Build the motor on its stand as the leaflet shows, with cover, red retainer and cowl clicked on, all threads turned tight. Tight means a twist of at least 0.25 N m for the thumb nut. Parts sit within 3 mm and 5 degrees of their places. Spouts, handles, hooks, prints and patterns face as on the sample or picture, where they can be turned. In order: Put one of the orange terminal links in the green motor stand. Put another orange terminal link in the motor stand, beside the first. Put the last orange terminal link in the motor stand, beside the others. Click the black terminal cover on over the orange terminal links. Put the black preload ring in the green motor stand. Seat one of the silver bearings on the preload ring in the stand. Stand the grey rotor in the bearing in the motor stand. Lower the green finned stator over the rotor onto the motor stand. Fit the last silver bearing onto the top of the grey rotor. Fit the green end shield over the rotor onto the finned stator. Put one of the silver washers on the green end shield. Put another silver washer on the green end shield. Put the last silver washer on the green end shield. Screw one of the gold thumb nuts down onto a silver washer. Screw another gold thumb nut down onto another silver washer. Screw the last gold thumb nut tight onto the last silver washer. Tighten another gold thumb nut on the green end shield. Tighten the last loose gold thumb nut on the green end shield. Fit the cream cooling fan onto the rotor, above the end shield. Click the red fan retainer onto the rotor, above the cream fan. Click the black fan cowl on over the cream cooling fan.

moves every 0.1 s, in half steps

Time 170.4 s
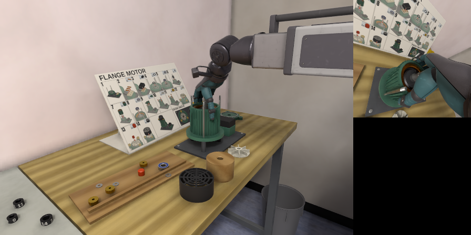C519 R520561436502600500469501595093t516494623i522610615m505606622r488608618l472601599e549510393

Rt500499500i500501500m500501500r500501500
Rl500501499
Rt499500499i500500499m500500499r500501500l500501499
Rt499501500i500500499m500501499r500503499l500502499
Rt499499499i500503498m500503498r501500499l500503498
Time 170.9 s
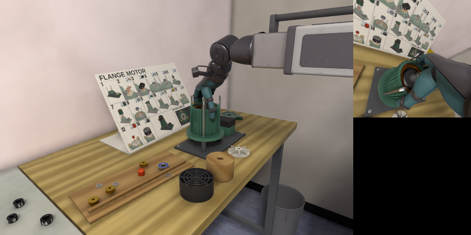C519 R521561436502600500469501595093t516491622i522612614m505608621r487611617l472603597e549510394

Rt499493496i499507495m500508495r501507496l500507495
Rt500488494i499507495m499508495r500507496l500507494
Rt500490496i499504497r499506496l500505496
Rt499495498i500501500r499503497l500503497
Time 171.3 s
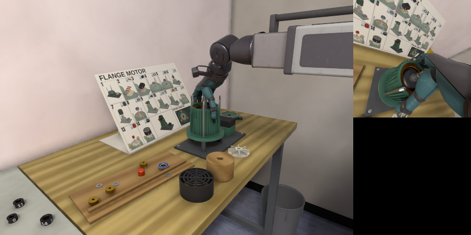C519 R521561436502600500469501595093t515480617i521619609m504616616r488618613l472610592e549510394

Rt500499499i500499501r500500499
Ri500498502r500499500
Ri500498502
Rt500499500i500497502
hold
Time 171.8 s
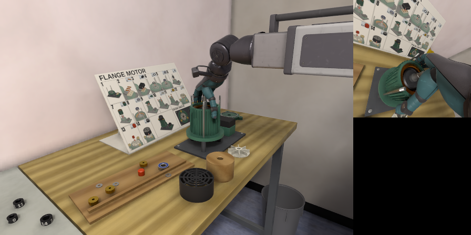C519 R521561436502600500469501595093t515478616i521616611m504617616r488618612l472612590e549510394

hold
R499490502
R499478502
R500464500
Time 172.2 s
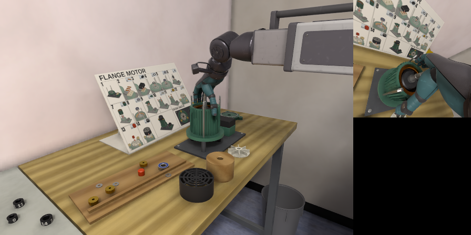C519 R520557436502600500469501595093t515478616i521615612m504617616r488618612l472612590e549508394

R500452500
R499446502
R499448502
R499458502
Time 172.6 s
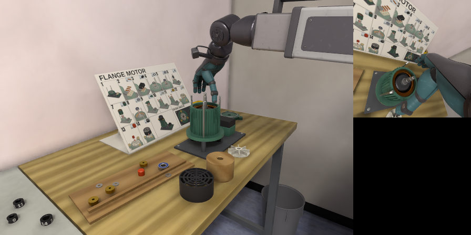C519 R520547436502600500469501595093t515478616i521615612m504617616r488618612l472612590e549499393

R499472502
R499486502
hold
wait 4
R498502503
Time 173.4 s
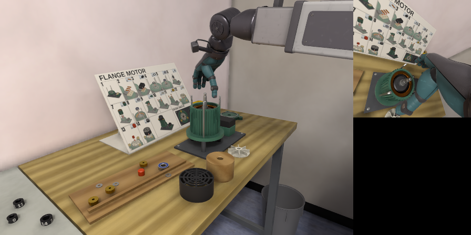C519 R520544436502600500469501595093t515478616i521615612m504617616r488618612l472612590e549496393

hold
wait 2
Rt500501500i500499501l500499501
Rt500503502i501497503m500498501r500492503
Rt502506504i502493505m501494504r499470506l501483510
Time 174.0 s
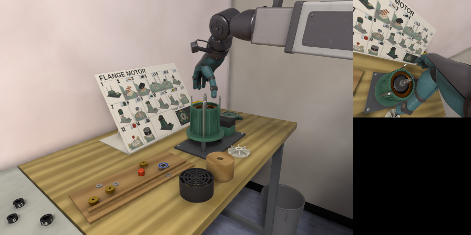C519 R520544436502600500469501595093t515480617i522613614m504616617r487612614l472610592e549496394

Rt501509505i502490506m502491506r501433492l503453511
Rt501509504m502491505r503430473l508431491
Rm501494503r504451462l509443472
Rr502481477
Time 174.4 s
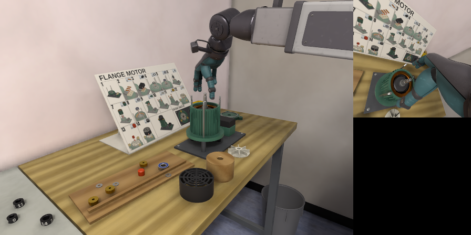C519 R520544436502600500469501595093t517489622i523604619m506606622r490538592l478542589e549496394

Rt498501500l503491484
Rr501499497l502499497
R496498499500502500500t499504500i500497501m500496500r501498494l501499496
R484496495500508500500t500508500i500493502m500492500l501499497
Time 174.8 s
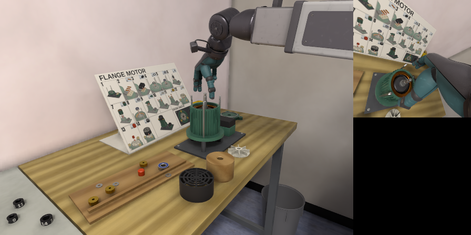C519 R520544436502600500470501595093t515493622i523602620m506603623r491532581l482533572e548496394

R464490488500514500500t500510500i500491503m500490500
R440484480500524500500t500511500i500492502m500489500
R425478473500530500500t500511500i500493502m500489500
R416478469500534500500t500511500i500492501m500489500
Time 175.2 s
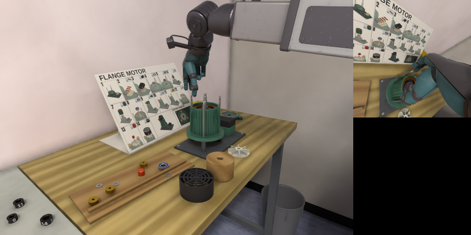C519 R507540431502600499488501599069t515506622i523592622m506589623r491531579l482532571e535493390

R418486466500536500500t500509500i500490501m500489500r500500499
R426502462502536501500t500507500i500489500m500495500
R444526455500536500500t500505500i500494500m500495500
R462552451499536502500t500505500i500495500m500496500
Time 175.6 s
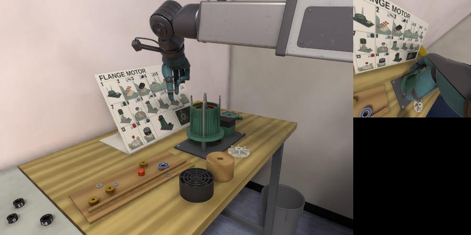C519 R493542422501600500515500599050t515515622i523581623m506580623r491532579l482532571e515494383

R474568448499536502500t500499500i500496500r500500499
R481576446500536500500t501514497i499488499m500489498r500499496l501500498
R482576444500536500500t500498500i500499500m500499500r500500499l500500501
R482578444500536500500t499499500l500500501
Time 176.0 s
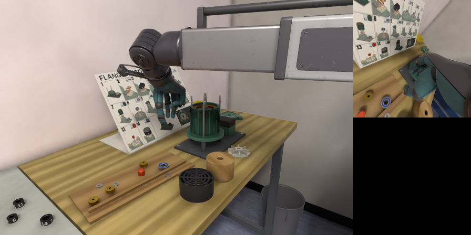C519 R489558410500600500540500591039t516520622i523574623m506574622r491531578l482532570e505507374

R483576447500536500500t499495501
R485572451500534500500
R486560459499526502500
R490542473497518500500
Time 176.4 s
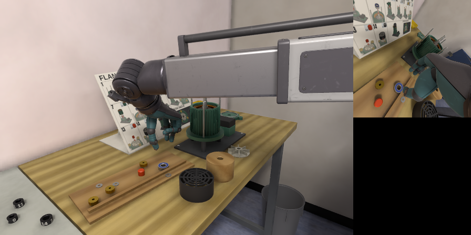C519 R485572400500600501559500581045t515517622i523577623m506577623r491532578l482532570e496520367

R495522486497510500500
R498508496
hold
R502500501500500500500
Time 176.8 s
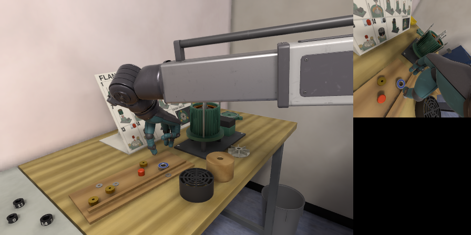C519 R485574398500600500562500579045t515517622i523577623m506577623r491532578l482532570e494522366

hold
hold
hold
R500518503
R499538504
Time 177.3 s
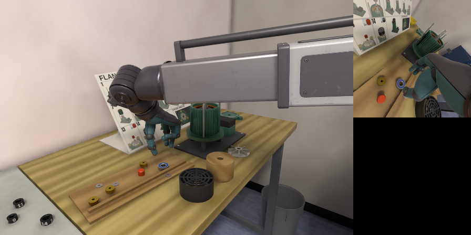C519 R485576398500600500562500579045t515517622i523577623m506577623r491532578l482532570e494523366

R498558503
R499566502
R502552501
R502530501
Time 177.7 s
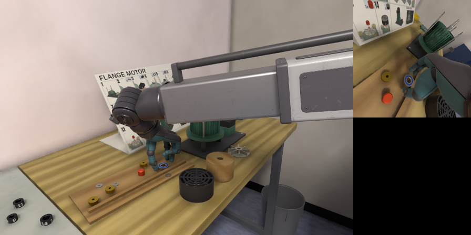C519 R485588399500600500562500579045t515517622i523577623m506577623r491532578l482532570e494533366

R500512503
hold
hold
Rt500503500i500498500m500498500
Rt500507500i500495500m500495500
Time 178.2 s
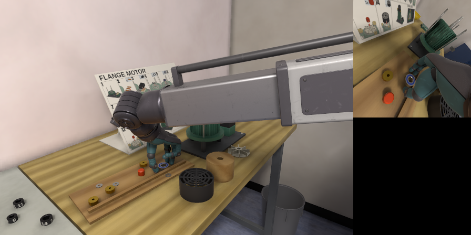C519 R485589399500600500562500579045t515517622i523577623m506577623r491532578l482532570e494534366

Rt500506500
Ri500496500m500495500
Rt500505500i500496500m500495500
Ri500496500m500495500
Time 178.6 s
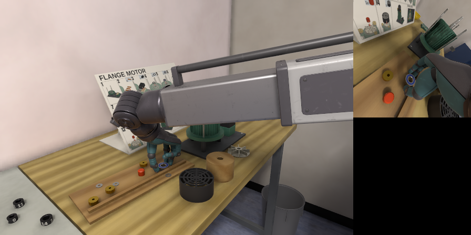C519 R485589399499600500562500579034t515521622i523571623m506570623r491532578l482532570e494534366

Rt500505500i500496500m500495500
Rt500506499i500496500m500495500
Rt500501499i500495500m501500500
Ri500495500
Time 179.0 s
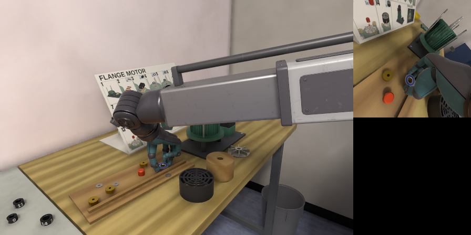C519 R485589399500600500562500579029t515522622i523566623m506567623r491532578l482532570e494534366

Rm500501500
Rt501507499i500499499m500496499l501500500
Rt501512498i500497499m500494499r500499496l501500497
Rt502516497i499496499m500493498l502499496
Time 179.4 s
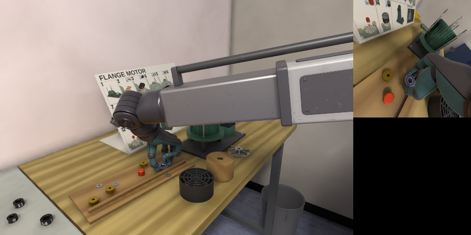C519 R485589399500600500562500579028t515523622i524565623m507566623r491531577l482532569e494534366

Ri499495499r500499496
Ri499494499m499492498r500499496l502500496
Rr500499496l501499496
Rr500499496l501499496
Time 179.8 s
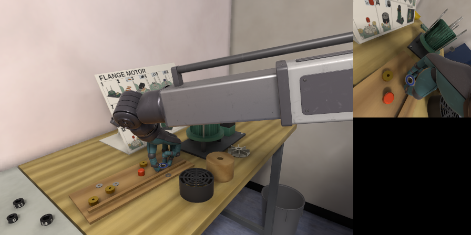C519 R485589399500600500562500579027t515524622i524565623m506566623r492530573l483531564e494534366

Rr500499496l501499496
R500500500m500493497r500499496
R500492500r500499496l501500498
R500476503r500499496l500501498
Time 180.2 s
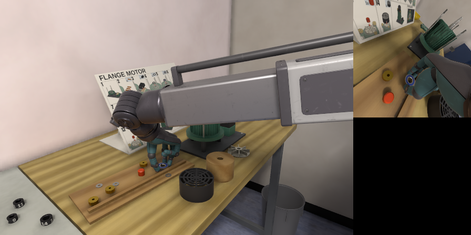C519 R485588398500600500562500579027t515524622i524565623m506566623r492529568l484530559e494534366

R502452504
R505432506r500500496l500501499
R515422516
R527420530
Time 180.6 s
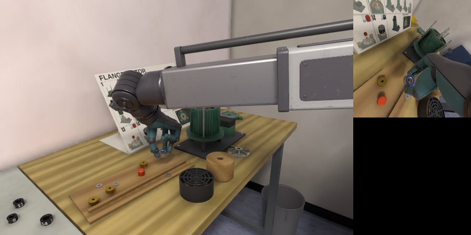C519 R486576400500600500562500579027t515524622i524565623m506566623r492528565l483531557e495523367

R541422546
R551422559
R556422562
R557422563
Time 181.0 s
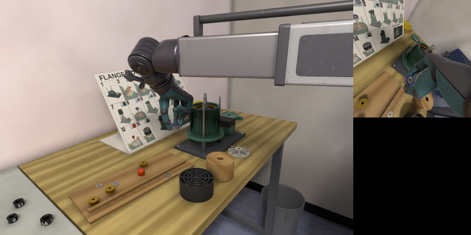C519 R496559411500600500562501579027t515524622i524565623m506566623r492528565l483531557e505509376

R557422563
R556424565
R558430566
R559442567
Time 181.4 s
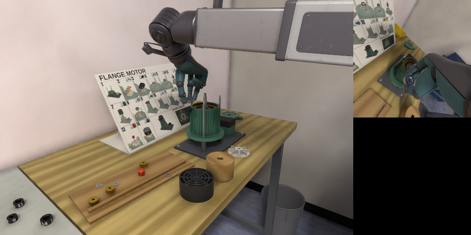C519 R508543424499600500562501579027t515524622i524565623m506566623r492528565l483531557e515495387

R561464569
R557486563
R542502547t500514496r500501498l501500500
R524508528
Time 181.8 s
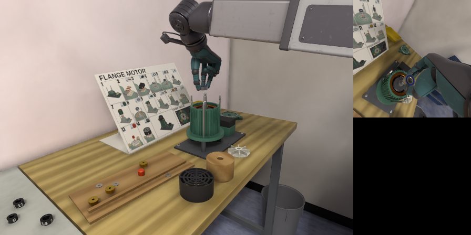C519 R519538437500600499562501579027t515524622i524565623m506566623r492529565l483531557e525491397

R510506513
hold
hold
hold
R500502500
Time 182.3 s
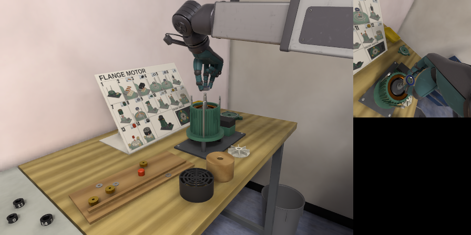C519 R521539438500600500562500579027t515524622i524565623m506566623r492529564l483531556e526492398

R498504496501500498500
R498506496
R500510497501500498500
R500512500
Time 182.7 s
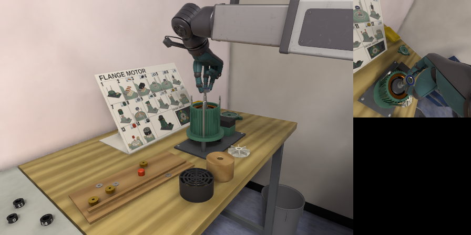C519 R521541437501600501562499579027t515524622i524565623m506566623r492529564l483531556e526494397

R499512502
R499510502
R500510503
R502512501
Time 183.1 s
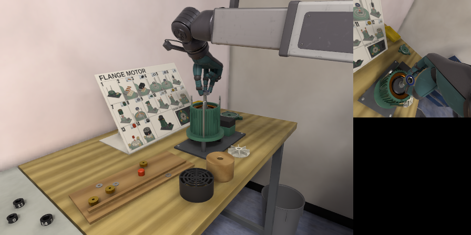C519 R521543438501600501562499579027t515524622i524565623m506566623r492529564l483531556e525496397

R500512500
R499512502
R499510502
R500510503
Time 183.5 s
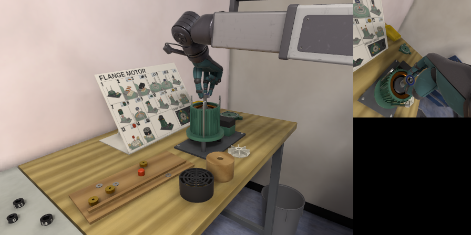C519 R521545437501600501562499579027t515524622i524565623m506566623r492529564l483531556e525498397

R500512503
R500512503
R500512500
R500512500
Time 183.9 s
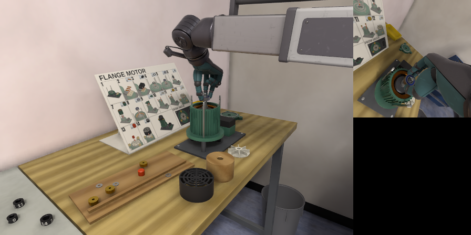C519 R521548437501600501562499579027t514524622i524565623m506566623r492529564l483531556e526499397

R499512502
R500512503
R500512503
R499512502
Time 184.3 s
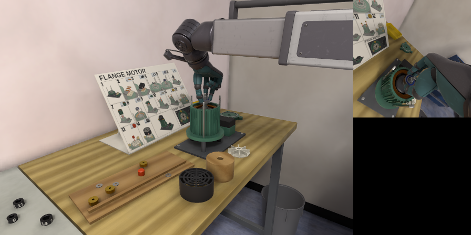C519 R521550437501600501562499579027t514524622i524565623m506566623r492529564l483531556e526502397

R499512502
R500500503t502513497
R500498503
hold
